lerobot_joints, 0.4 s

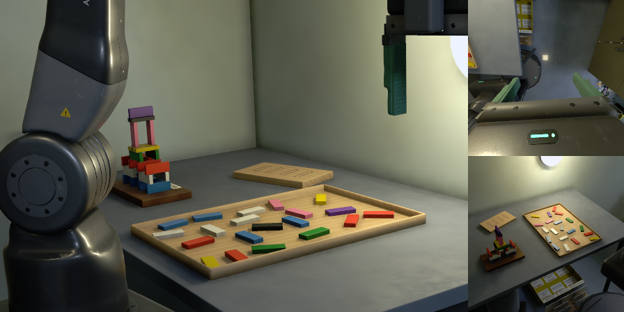R joints 48 20 81 0 79 -48, 308 -374 1073, 0 0 -100, 0 -100 0, 110. Torso joints 415. Camera -334 -836 1194, 61 76 -20, 77 -63 -5
{"j1.pos": 48.0, "j2.pos": 20.0, "j3.pos": 81.4, "j4.pos": 0.0, "j5.pos": 78.6, "j6.pos": -48.0, "grip.pos": 100, "t1.pos": 414.9}

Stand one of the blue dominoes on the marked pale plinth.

{"j1.pos": 46.3, "j2.pos": 19.8, "j3.pos": 82.2, "j4.pos": -0.7, "j5.pos": 79.0, "j6.pos": -46.1, "grip.pos": 64, "t1.pos": 414.9}
